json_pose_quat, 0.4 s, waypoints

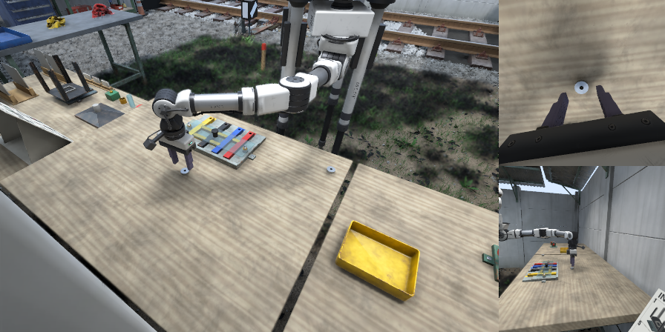R 642 -524 52, 0 0 -100, -40 -92 0, 53. Base. Camera 1218 -251 615, -72 -6 -70, -8 100 0
{"arm": {"position": [0.642, -0.524, 0.052], "rotation": [0.002, -0.979, 0.204, 0.003], "gripper": 0.053}, "base": [0.000, 0.000, 0.000]}

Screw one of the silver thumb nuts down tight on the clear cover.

{"arm": {"position": [0.643, -0.523, 0.015], "rotation": [0.001, -0.972, 0.233, 0.004]}}
